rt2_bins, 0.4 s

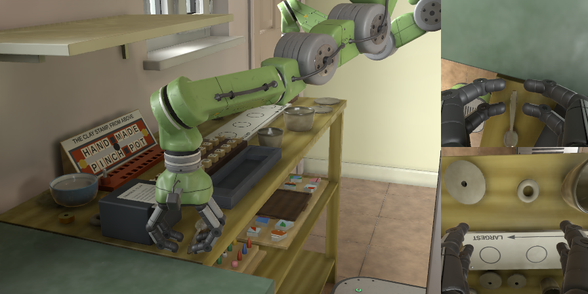R 423 -247 100, 0 0 -100, 0 100 0, 126, tips 18 -74 147, 18 74 147, -18 74 147, -18 -74 147. L 323 711 15, 0 0 -100, 97 25 0, 22, tips 18 19 131, 18 -19 131, -18 -19 131, -18 19 130. Base. Camera -60 1404 453, 39 -87 -31, -91 -40 -3

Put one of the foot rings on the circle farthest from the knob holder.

0 128 128 128 128 128 128 0 128 128 128 128 128 128 128 128 128 128 128 128 125 130 151 128 128 128 210 128 128 128 128 128 128 128 128 128 128 128 128 128 128 128
